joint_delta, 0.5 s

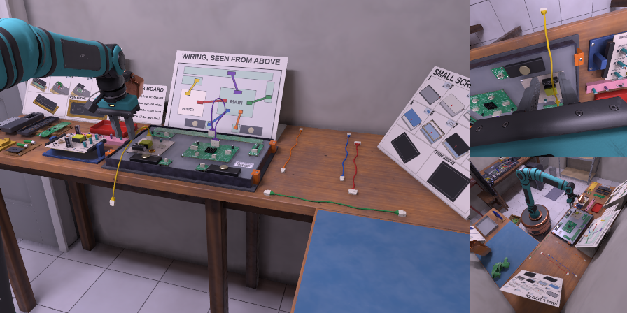R joints -22 5 99 -3 65 14, 700 244 910, 18 2 -98, -14 99 0, 33. Base. Camera -105 -508 1347, 81 40 -44, 44 -90 -1

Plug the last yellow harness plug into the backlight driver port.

R460376699426300587500 B500500500
